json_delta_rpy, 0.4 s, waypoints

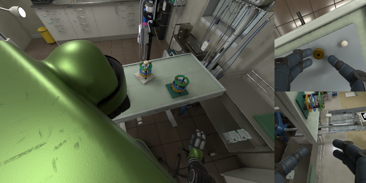R 407 -71 198, 90 40 -17, 16 7 99, 49, tips 0 -34 145, 12 33 146, -12 33 146. L 150 856 45, -2 -1 -100, 79 61 -2, 30, tips 0 24 146, 12 -23 147, -12 -23 147. Base. Head 52 57. Camera 74 58 812, 34 43 -84, 79 -62 0

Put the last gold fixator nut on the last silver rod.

{"right": {"position": {"x": 0.0, "y": -0.1, "z": 0.0}, "thumb": {"thumb_x": 0.0, "thumb_y": -0.3, "thumb_z": 0.0}, "index": {"index_x": 0.0, "index_y": 0.3, "index_z": 0.0}, "middle": {"middle_x": 0.0, "middle_y": 0.3, "middle_z": 0.0}}, "left": {"position": {"x": -1.2, "y": -1.1, "z": -17.7}, "thumb": {"thumb_x": 0.0, "thumb_y": 0.1, "thumb_z": 0.0}, "index": {"index_x": 0.0, "index_y": 0.3, "index_z": 0.0}, "middle": {"middle_x": 0.0, "middle_y": 0.2, "middle_z": 0.0}}, "base": {"forward": 0.0, "left": -0.1, "turn_left": 0.0}}
